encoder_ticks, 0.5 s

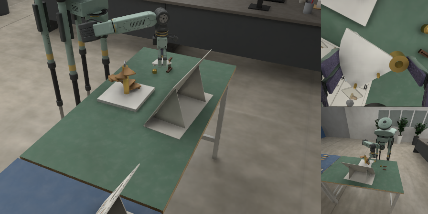R joints 53 108 -77 103 -69 97 12, 699 17 166, 1 1 -100, -67 75 0, 104. Torso joints 613. Base. Camera 1628 -1173 947, -50 64 -58, 78 62 1
2649,3279,1169,3217,1258,3154,2180,104,613,0,0,2048

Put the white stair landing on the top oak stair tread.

2845,3282,1274,3205,1292,3261,1473,93,611,0,0,2048
